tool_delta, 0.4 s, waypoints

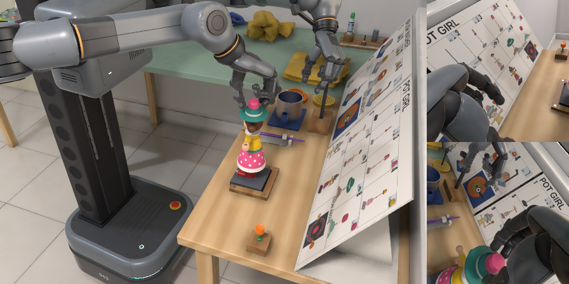R 76 440 734, -1 100 -1, 97 1 26, 32, tips 16 22 123, 26 71 125, 6 71 124, -13 41 67. L 250 489 898, -35 92 -17, -44 0 90, 30, tips 17 -14 124, 26 -78 125, 6 -44 75, -13 -41 66. Base. Camera 680, -2 60 80, 100 3 0

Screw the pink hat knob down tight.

R498501500499500411501t500499500i500500500r500500500 L500500501500500500501t500500500i500500500m500500500r500500500 B500500500
